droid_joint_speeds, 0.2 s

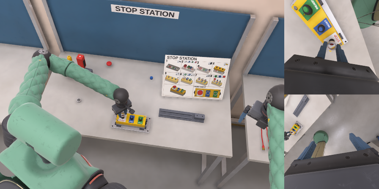R joints 129 75 -97 107 -71 116 -145, 605 -533 648, 0 0 -100, 0 -100 0, 110. L joints 69 45 -92 125 -112 85 152, 566 109 108, 0 0 -100, -94 33 0, 30. Torso joints 838. Base. Camera 1 -429 1525, 45 31 -84, 59 -80 2

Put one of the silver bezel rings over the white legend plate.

[0.00, 0.00, 0.00, -0.01, 0.00, 0.00, -0.01, 0.00, -0.02, -0.01, -0.01, -0.03, -0.02, -0.02, -0.01, 0.83, 0.000, 0.000, 0.000, 0.00]
